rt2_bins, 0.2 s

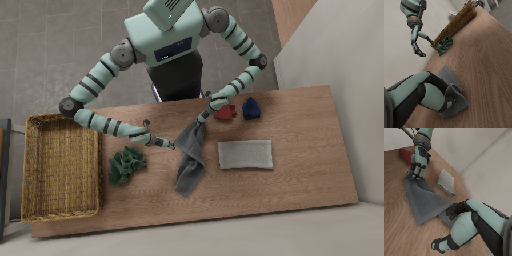R 486 -220 111, 3 4 -100, 68 73 5, 57, tips 13 5 104, 18 74 105, 3 74 105. L 430 3 29, 4 -12 -99, -35 93 -13, 2, tips 14 -35 103, 17 -50 105, 4 -50 105. Base. Camera 664 -137 1186, -18 7 -98, 41 91 -1

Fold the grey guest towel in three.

0 132 147 120 127 127 121 73 128 128 128 128 128 128 128 128 128 128 128 128 128 128 128 255 128 128 128 128 128 128 128 128 128 128 128 128
